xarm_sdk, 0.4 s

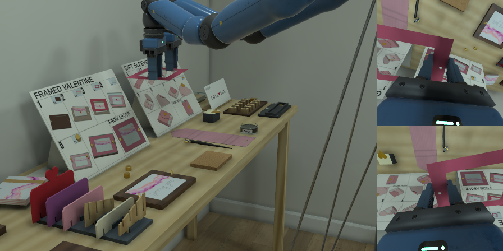R 710 -211 1071, 0 0 -100, -24 97 0, 35. L 668 -42 1071, 0 0 -100, -24 97 0, 35. Base. Camera -228 1305 1371, 48 -83 -28, -87 -50 0
right.set_servo_cartesian([710.3, -210.7, 1071.2, -179.9, 0.2, -166.2])
right.set_gripper_position(320)
left.set_servo_cartesian([668.2, -41.8, 1071.3, -179.9, -0.1, -166.3])
left.set_gripper_position(320)
base.move(0.0, 0.0, 0.0)

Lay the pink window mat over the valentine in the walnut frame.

right.set_servo_cartesian([711.0, -213.0, 1069.9, -179.8, 0.3, -166.1])
right.set_gripper_position(286)
left.set_servo_cartesian([668.7, -43.5, 1071.2, -179.8, -0.1, -166.3])
left.set_gripper_position(287)
base.move(-3.2, 9.1, 0.2)
